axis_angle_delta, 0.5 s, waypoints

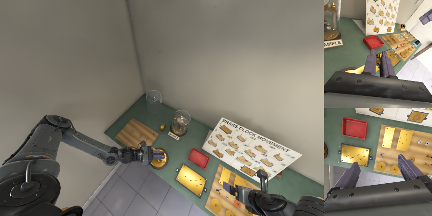R 404 -248 261, 24 9 -97, 35 -94 0, 94. L 358 125 168, 58 -76 -29, -70 -65 29, 15. Base. Camera 221 40 879, 49 32 -81, 55 -84 0

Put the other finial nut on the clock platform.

right position: 0.0 0.0 0.0
left position: -0.6 -0.6 -1.5; rotation: 0.26 -0.93 -0.24 18.4; gripper: 0.0
